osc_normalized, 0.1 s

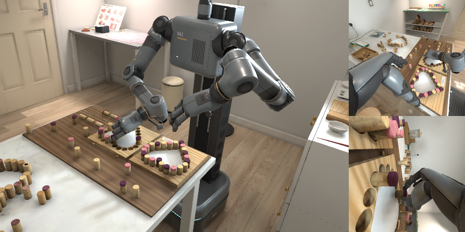R 558 -25 61, 41 -64 -65, 91 36 22, 9, tips 16 29 123, 25 64 125, 6 45 64, -13 42 57. L 512 329 282, -36 -36 -86, -82 57 10, 96, tips 17 13 122, 29 -106 123, 6 -107 125, -18 -107 121. Base. Camera 1107 771 675, -67 -58 -47, -68 74 6

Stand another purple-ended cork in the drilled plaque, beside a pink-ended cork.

[-0.002, -0.001, 0.045, 0.000, 0.000, 0.000, 0.70, -0.001, -0.025, 0.001, 0.001, 0.025, 0.001, 0.000, 0.003, 0.009, 0.000, 0.003, 0.013, 0.000, 0.000, 0.000, 0.000, 0.000, 0.000, -1.00, 0.000, 0.000, 0.000, 0.000, 0.000, 0.000, 0.000, 0.000, 0.000, 0.000, 0.000, 0.000, 0.000, 0.000, 0.000]
